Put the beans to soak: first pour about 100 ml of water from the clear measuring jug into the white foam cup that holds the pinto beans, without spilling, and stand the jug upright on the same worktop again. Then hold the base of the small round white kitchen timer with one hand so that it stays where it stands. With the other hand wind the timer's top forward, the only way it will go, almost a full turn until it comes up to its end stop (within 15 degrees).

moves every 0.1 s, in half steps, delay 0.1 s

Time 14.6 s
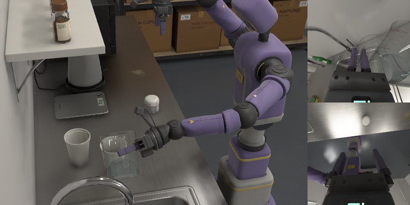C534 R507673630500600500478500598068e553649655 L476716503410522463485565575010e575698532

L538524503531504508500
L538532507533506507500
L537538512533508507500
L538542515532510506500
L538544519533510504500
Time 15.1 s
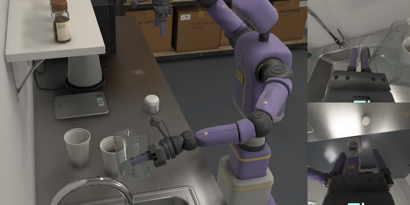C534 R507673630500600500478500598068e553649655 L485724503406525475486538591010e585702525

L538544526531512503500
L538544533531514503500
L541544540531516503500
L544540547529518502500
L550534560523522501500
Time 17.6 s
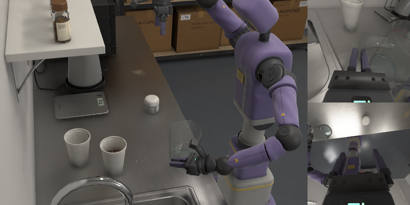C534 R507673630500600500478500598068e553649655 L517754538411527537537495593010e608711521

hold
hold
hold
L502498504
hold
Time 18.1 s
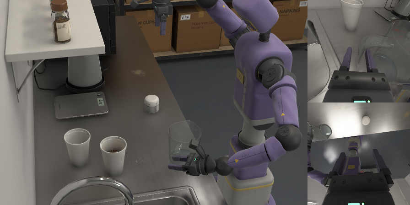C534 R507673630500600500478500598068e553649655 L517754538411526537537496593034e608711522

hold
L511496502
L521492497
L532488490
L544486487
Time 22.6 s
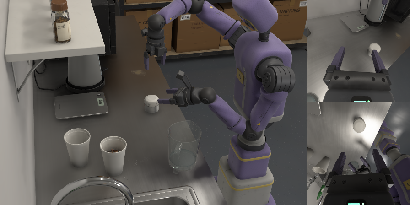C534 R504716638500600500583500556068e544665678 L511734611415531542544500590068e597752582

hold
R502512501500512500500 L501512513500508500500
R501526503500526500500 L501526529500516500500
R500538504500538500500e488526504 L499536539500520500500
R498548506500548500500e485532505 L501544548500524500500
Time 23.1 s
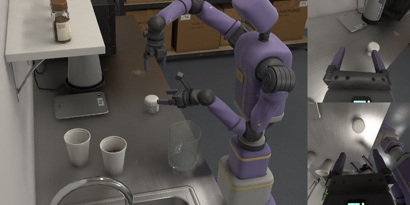C534 R504719639500600500588500547068e544666678 L511737614417531547550500587068e597752581

R497554508500552500500e487528501 L500548552500528500500
R497554508500554500500e487532501 L500546552500528500500
R497554508500554500500e487534501 L502542546500524500500
R497552508500552500500e487534501 L503534537500520500500
R498546506500548500500e488532500 L503524525500516500500
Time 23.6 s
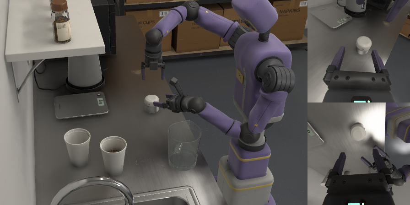C534 R502734641501600500600499500068e541674680 L510750628431531565569500573068e593752578

R500538504501540503500e491528499 L503516514502510501500
R501526503502528501500e495518497 L503508507
R502516501500518500500e495508492
R503508499500510500500
hold
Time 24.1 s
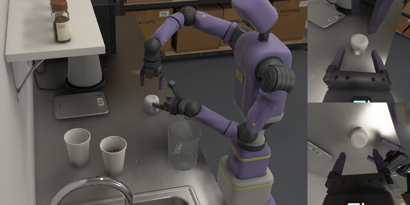C534 R501744643501600500594499467068e539680681 L510754633436530571574500567068e591751577

hold
R506506499 L501510503
R506514499 L496524510
R503522499 L490532515
R503526499 L484536521
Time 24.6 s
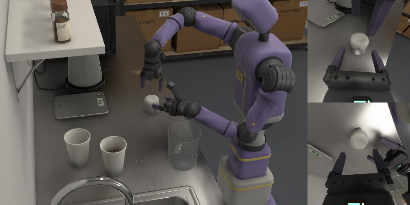C534 R501746643501600500594500465068e539681680 L509757634436530571574500567068e591751578

R504528500 L480534525
R504528500 L477528528
R506522499 L480520525
R506518499 L484512521
R503512499e497520501 L491506514
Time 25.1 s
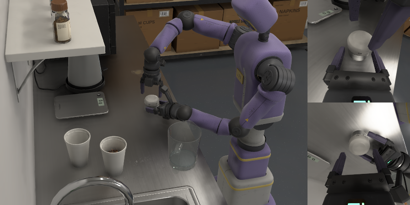C534 R501754643501600500594499465068e538684680 L503766641436530571574500567068e584748582

R503508499 L495502508
L500500504
hold
hold
L504496498500500500460
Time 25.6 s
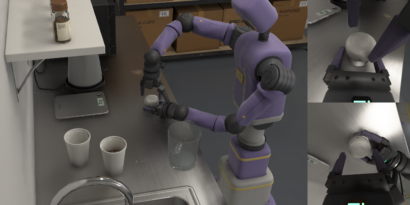C534 R501757643501600500594499465068e538687680 L501767644436530571574500567068e581746584

L504496498500500500460
L504496498500500500460
L504498498500500500460
L504498498500500500490
L504498498500500500490
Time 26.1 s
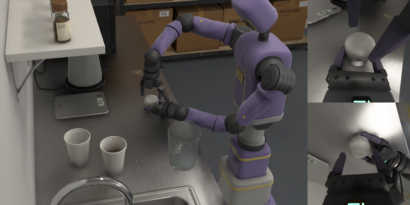C534 R501756643501600500594499465068e538687680 L501767643436530571574500567061e581746584

L504498498500500500490
hold
hold
hold
hold
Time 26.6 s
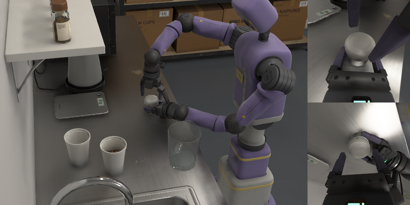C534 R501756643501600500594499465068e538687680 L501767643436530571574500567061e581746584

R504508498
R504518498
R504520498
R504518498
R504512498
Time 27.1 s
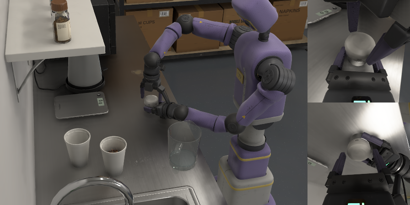C534 R501760643501600500594499465068e537689679 L501767643436530571574499567061e581746584

R504506500499500502460
R504502500499500502460
R503498499500500500460
R504498498500500500490
R504498498500504500490
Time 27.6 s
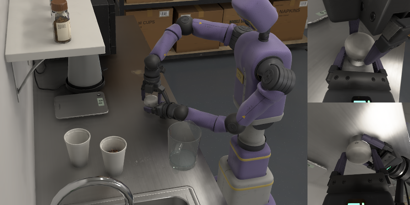C534 R501762643500600500594500465061e537690679 L501767643436531571574499567061e581746584

R503498499500520500490
R503498499500544500500
R503498499500572500500
R503498499500592500500
R504498498500600500500
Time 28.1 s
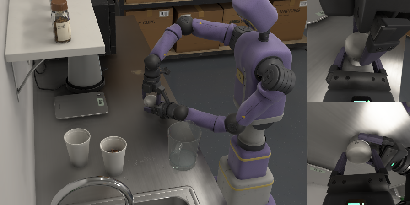C534 R501762643500600500578500437061e537690679 L501767643437531571574499567061e581746584

R504498498501600498500
R504498498500600500500e496506495
R504498498500602500500 L504498500499500502500
R504498498500602500500
R504498498500602500500
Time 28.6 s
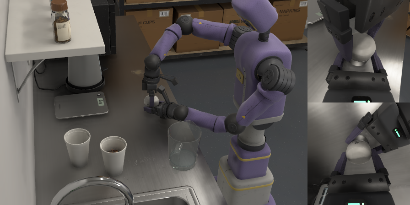C534 R501762643500600500493500400061e537689679 L501767643437531571574500567061e581746584

R504498498500600500500
R504498498500600500500e498510499
R504498498500602500500
R504498498498602499500
R504498498498602499500
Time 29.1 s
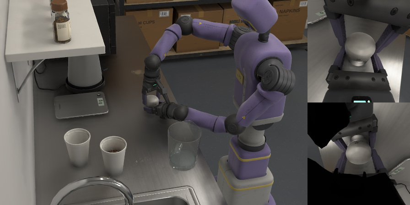C534 R501762643500600500414500449061e537690679 L501767643437531571575500567061e581747584

R504498498500598500500
R504498498500584500500
R504498498500566500510
R502498497500538500500
hold
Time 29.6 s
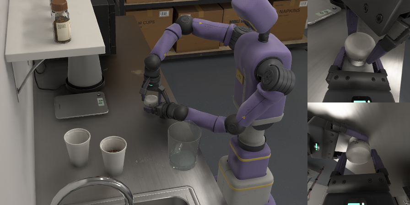C534 R501762643500600500404500529061e537689679 L501767643437530571575500567061e581747584

hold
R504496500
R504484500500496500500
R503472499500488500500
R503472499500468500500
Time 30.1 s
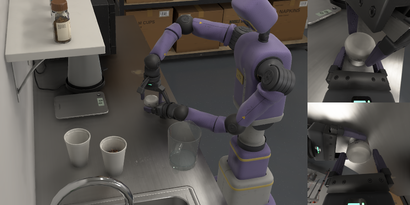C534 R501760643500600500406500533068e537688679 L501767643436530571574500567061e581747584

R503478499500442500500
R504488500500416500500
R506496499500396500500e498502496
R504498498500388500500
R504500498500386500500
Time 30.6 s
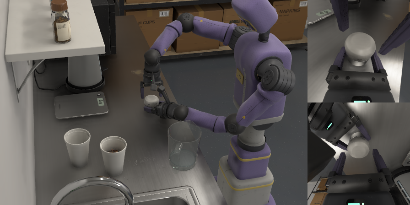C534 R501756643500600500404500471068e538687680 L501767643436530571574500567061e581746584

R503500499500386500500
R503498499499386502500
R503498499499386502500
R503498499500386500500
R504498498500386500500
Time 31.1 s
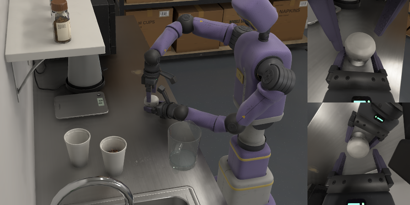C534 R501756643500600500483500401068e538689681 L501767643436530571574500567061e581746584

R504498498499386502500e500500493
R504498500500386500500
R503500499502390501500
R504508498499412502500
R504516498500438500500
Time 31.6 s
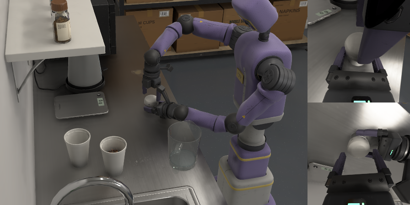C534 R501756643500600500579500439068e538690681 L501767643436530571574500567061e581746584

R503520499500466500500
R504520498500488500500
R506514499
R503506499500500500460
R503502499500500500460
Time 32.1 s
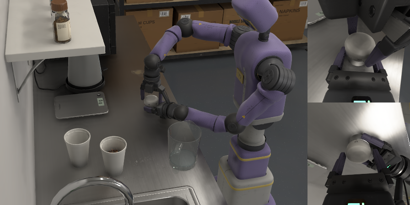C534 R501762642501600500594499466068e537693681 L501767643436530571574500567061e581746584

R503500499500500500460
R503498499499500502460
R503498499499504502490
R503498499502522501490
R503498499502542501490
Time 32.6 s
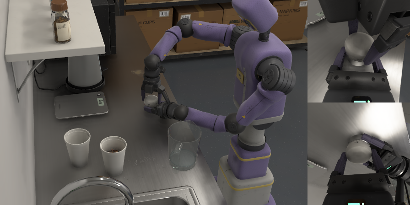C534 R501762643500600499594499465061e537693681 L501767644436530571575500567061e581746584

R503498499500568500500
R504498498500588500500
R504498498502594501500
R504498498502596501500e496494491
R504498498500596500500
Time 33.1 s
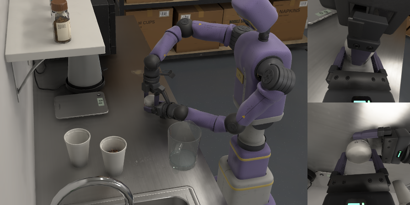C534 R501762643500600500552499415061e537693681 L501767644437530571575500567061e581746584

R504498498500596500500
R504498498500598500500
R504498498501598498500
R505498496501596498500
R505498496501596498500e494494487
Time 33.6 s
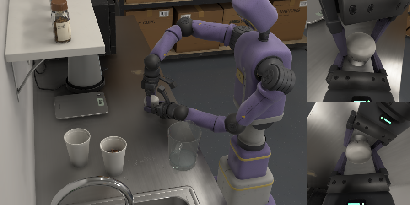C534 R501762643500600499463499407061e537692680 L501767643437531571575499567061e581746584

R505498496501596498500
R505498496501596498500
R505498496501596498500
R504498498501594498500
R502498497501580498500
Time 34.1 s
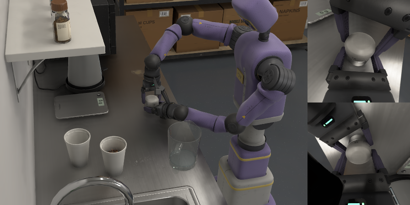C534 R501762643500600500404500473061e537690679 L501767643437531571575499567061e581746584

R502498497501564498500
R502498497500548500500
R502498497500534500500
R502498497499522497500
R502498497498514499500
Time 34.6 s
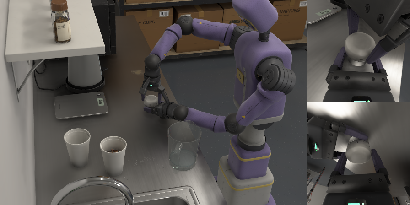C534 R501762643500600500404500528061e537690679 L500767643437531571575499567061e581746584

R502498497500512500500
hold
hold
R500498496499508502510 L503498499499494502510
hold
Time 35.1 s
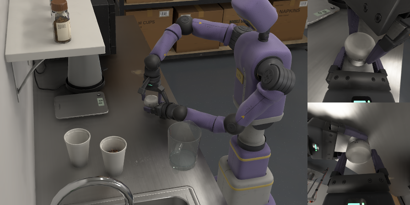C534 R502762643500600500405500531061e537689679 L501767643439531573576499565061e580745583

R502498497
hold
hold
L503498499500498500500
hold
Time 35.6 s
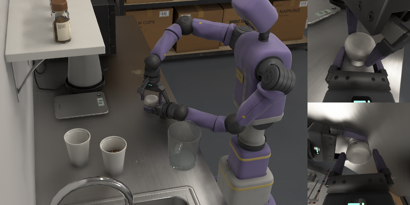C534 R501762643500600500406500534068e537689679 L501767643437531571575500566068e581746584

hold
L505496496
R503488499 L511494490
R503474499 L518488483
R506456499 L527478472
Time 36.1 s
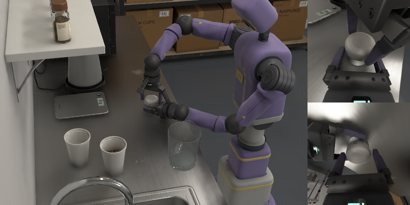C534 R501761643500600500406500534068e537689679 L501767643436531571574500567068e582746584

R504442498500500500500 L535464463
R504428498 L541448457
R503420499 L542436456
R503428499e507466497 L536430461
R504444498 L528432470
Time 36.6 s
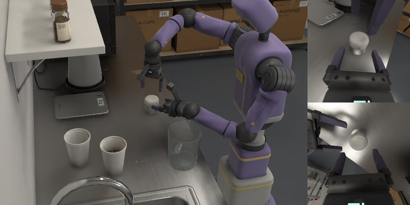C534 R501744643500600500406500534068e539681682 L510756633436531571574500567068e591751576

R503460499 L520450480
R503474499 L513466487
R503486499 L508482495
hold
L503498499
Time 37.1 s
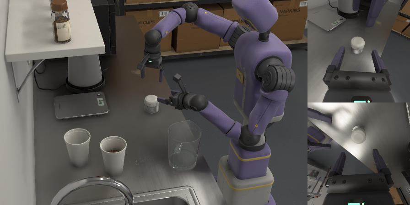C534 R501734643500600500406500534068e541676682 L515744628436531571574500567068e593751573

hold
hold
hold
hold
hold
